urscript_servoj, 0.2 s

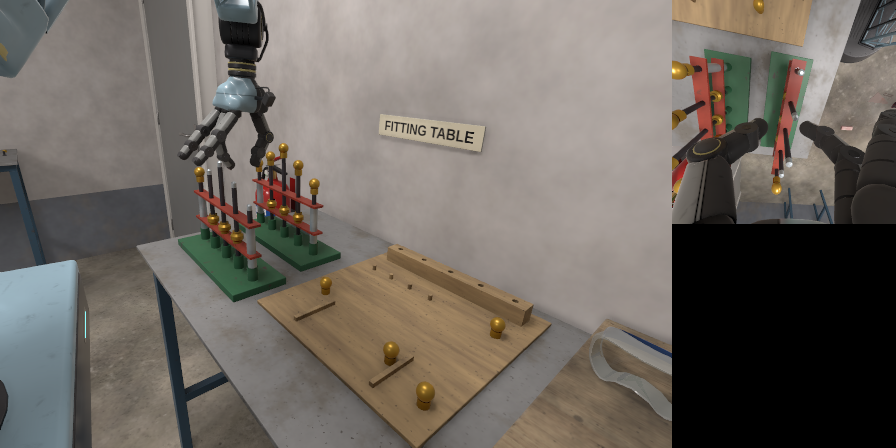R joints -32 34 29 88 -15 63 -130, 495 561 297, -5 0 -100, -97 -24 5, 43, tips 0 -34 176, 30 122 159, 0 32 178, -30 125 157. Torso joints 576. Camera 219 -256 466, 52 78 -36, 84 -54 4
servoj([-0.5563, 0.5999, 0.4977, 1.5438, -0.2617, 1.1035, -2.2767])
rq_move(184)
set_thumb([0.000, -0.034, 0.176])
set_index([0.030, 0.122, 0.159])
set_middle([0.000, 0.032, 0.178])
set_ring([-0.030, 0.125, 0.157])
set_torso([0.576])

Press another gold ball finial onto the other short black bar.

servoj([-0.4776, 0.5583, 0.4961, 1.6580, -0.2528, 1.0345, -2.3079])
set_thumb([0.000, -0.035, 0.176])
set_index([0.030, 0.125, 0.156])
